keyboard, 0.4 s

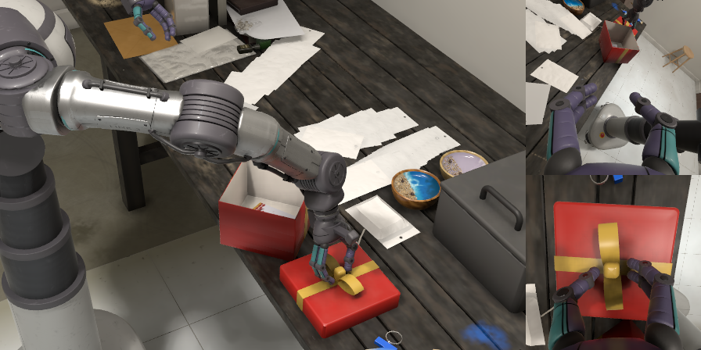R 118 870 808, 20 94 -28, -81 0 -58, 29, tips 0 -20 96, 8 19 97, -8 20 97. L -181 680 1207, 49 59 -64, -57 -34 -75, 34, tips 0 23 96, 8 -22 97, -8 -22 97. Camera 915, 0 64 77, 100 0 0

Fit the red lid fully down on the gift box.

R> x16 thumb 0 5 0 index 0 -5 0 middle 0 -5 0 L> x1
